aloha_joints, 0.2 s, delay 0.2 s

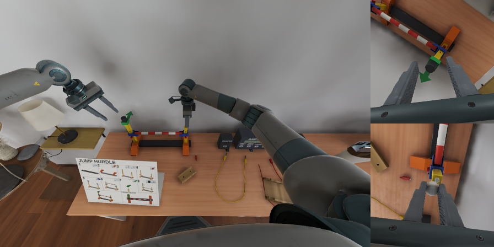R joints 64 21 -68 86 -115 100 -23, 653 -102 262, -1 -1 -100, 99 -16 0, 23. L joints 90 57 -88 102 -87 74 -106, 646 302 410, 18 -24 -95, -46 83 -30, 55. Torso joints 891. Base. Head -9 48. Camera 135 -11 854, 66 -10 -75, -15 -99 0
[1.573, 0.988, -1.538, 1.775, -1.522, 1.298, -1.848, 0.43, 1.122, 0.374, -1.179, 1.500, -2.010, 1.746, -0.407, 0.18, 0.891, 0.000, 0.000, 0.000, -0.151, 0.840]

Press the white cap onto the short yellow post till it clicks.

[1.573, 0.988, -1.538, 1.777, -1.523, 1.298, -1.846, 0.43, 1.118, 0.349, -1.189, 1.442, -2.022, 1.713, -0.443, 0.10, 0.891, 0.000, 0.000, 0.000, -0.151, 0.840]
